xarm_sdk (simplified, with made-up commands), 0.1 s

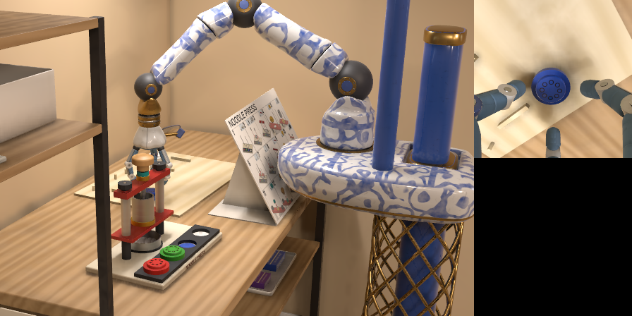R 559 166 72, -1 0 -100, -29 96 0, 68, tips 0 -42 147, 36 21 147, -36 21 146. Base. Camera -263 1782 725, 32 -90 -31, -94 -34 3
arm.set_servo_cartesian([559.2, 165.9, 71.8, 179.9, -0.7, -163.4])
arm.set_gripper_position(406)
arm.move_thumb(0.0, -41.9, 146.7)
arm.move_index(36.0, 20.9, 146.5)
arm.move_middle(-36.4, 21.3, 146.4)
base.move(0.0, 0.0, 0.0)

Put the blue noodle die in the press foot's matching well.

arm.set_servo_cartesian([560.2, 162.8, 61.5, 180.0, -0.5, -163.4])
arm.set_gripper_position(407)
arm.move_thumb(0.0, -42.0, 146.7)
arm.move_middle(-36.5, 21.1, 146.4)
base.move(0.0, 0.1, 0.0)
